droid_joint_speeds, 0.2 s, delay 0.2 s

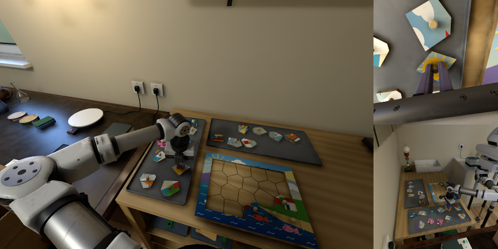R joints -77 98 92 123 85 84 -52, 632 110 25, 0 0 -100, 11 -99 0, 12. Torso joints 556. Base. Camera 255 15 560, 77 14 -62, 18 -98 0

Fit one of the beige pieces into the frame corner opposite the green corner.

[-0.03, 0.09, -0.16, 0.01, -0.16, 0.08, 0.03, 1.00, 0.000, 0.000, 0.000, 0.00]
